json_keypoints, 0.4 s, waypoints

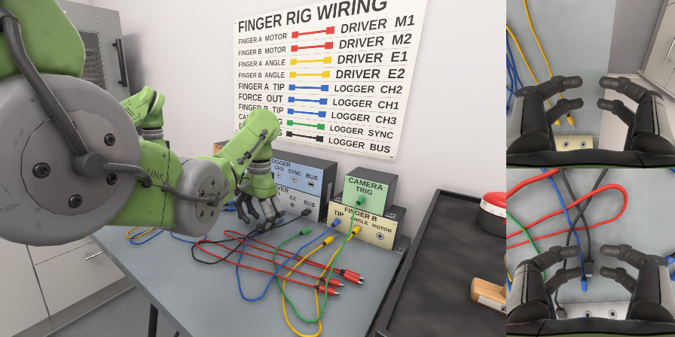R 541 -39 18, 0 0 -100, 7 100 0, 25, tips 18 -20 130, 18 20 130, -18 21 131, -18 -21 131. L 465 311 60, 0 0 -100, 1 100 0, 21, tips 18 18 131, 18 -19 130, -18 -18 131, -18 18 131. Base. Camera 86 -402 370, 73 61 -32, 65 -76 1
{"right": {"points": [540.7, -38.1, 137.6, 539.1, -61.0, 17.7, 542.3, -16.3, 17.5], "thumb": [18.1, -20.5, 130.4], "index": [18.4, 20.4, 130.4], "middle": [-18.4, 20.8, 130.6], "ring": [-18.4, -20.8, 131.2]}, "left": {"points": [465.6, 310.8, 180.1, 465.4, 331.5, 60.1, 465.1, 290.5, 60.1], "thumb": [18.5, 18.4, 130.9], "index": [18.4, -18.6, 130.4], "middle": [-18.4, -17.9, 130.6], "ring": [-18.4, 17.8, 130.6]}, "base": [0.0, 0.0, 0.000]}

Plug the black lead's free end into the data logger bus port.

{"right": {"points": [542.7, -26.5, 120.1, 540.2, -49.2, 0.2, 544.5, -4.7, 0.0], "index": [18.4, 20.3, 130.5], "middle": [-18.4, 20.9, 130.5], "ring": [-18.4, -20.6, 131.8]}, "left": {"points": [465.6, 310.9, 180.1, 465.3, 331.7, 60.1, 465.0, 290.4, 60.1], "index": [18.4, -18.5, 130.5], "middle": [-18.4, -17.8, 130.7], "ring": [-18.4, 17.7, 130.6]}, "base": [-0.1, 0.0, 0.000]}
